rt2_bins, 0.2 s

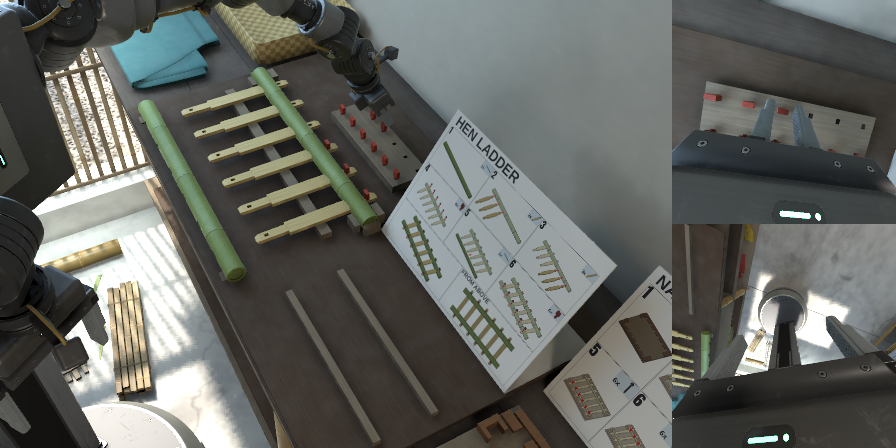R 373 -100 423, 0 0 -100, 0 -100 0, 110. L 318 865 74, 24 35 -91, 83 -56 0, 26. Base. Camera 818 -300 1092, -32 59 -74, 88 48 0

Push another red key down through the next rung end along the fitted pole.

0 128 128 128 128 128 128 0 128 128 118 128 128 128 195 128 128 128
